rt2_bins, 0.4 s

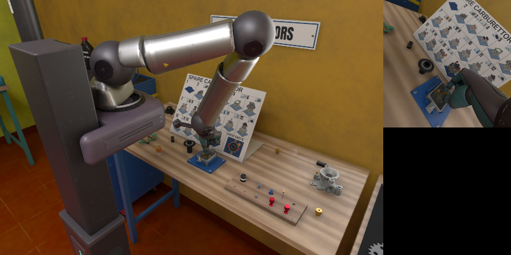R 388 -53 60, 6 4 -100, 91 40 7, 0, tips 15 38 124, 16 57 125, 7 45 64, -10 43 56, -22 42 52. Base. Camera -316 -592 657, 66 58 -48, 65 -76 -2

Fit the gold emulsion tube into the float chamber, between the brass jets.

0 128 128 122 128 128 128 255 128 128 128 128 128 128 128 128 128 128 128 128 128 128 128 128 128 128
